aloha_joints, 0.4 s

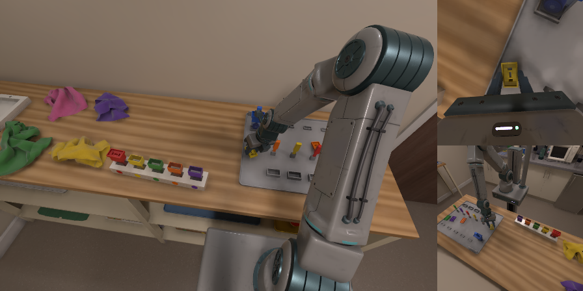R joints 11 38 21 121 2 14 -26, 517 98 885, 15 23 -96, 49 -86 -14, 33. Torso joints 569. Base. Camera -2 161 1573, 60 9 -79, 15 -99 0
[0.192, 0.657, 0.359, 2.109, 0.034, 0.240, -0.457, 0.30, 0.569, 0.000, 0.000, 0.000]

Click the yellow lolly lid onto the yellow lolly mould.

[0.178, 0.610, 0.369, 2.114, 0.043, 0.277, -0.442, 0.21, 0.569, 0.000, 0.000, 0.000]
